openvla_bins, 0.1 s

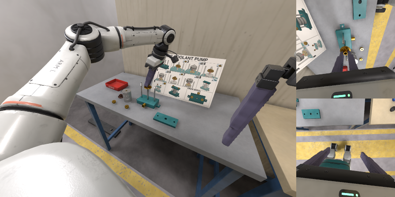R 204 97 147, 0 82 57, 78 36 -52, 128. L -2 -90 586, -30 68 67, -49 50 -72, 18. Base. Camera 406, 0 -82 -57

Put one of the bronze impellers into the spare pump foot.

128 128 128 128 128 128 255 127 136 134 128 128 128 16 128 128 128
